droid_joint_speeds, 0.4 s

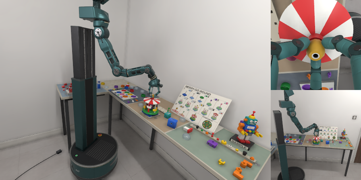R joints -8 23 86 10 -70 165, 565 90 985, 0 0 -100, -92 -39 0, 23, tips 0 -20 152, 17 10 151, -18 10 152. Torso joints 830. Base. Camera 834 -993 1391, -36 88 -32, 91 40 9

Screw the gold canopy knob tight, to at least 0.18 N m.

[0.00, 0.00, 0.01, 0.00, -0.01, 0.00, 0.83, 0.000, -0.051, 0.025, 0.062, 0.035, 0.038, -0.066, 0.039, 0.040, 0.000, 0.000, 0.000, 0.000]
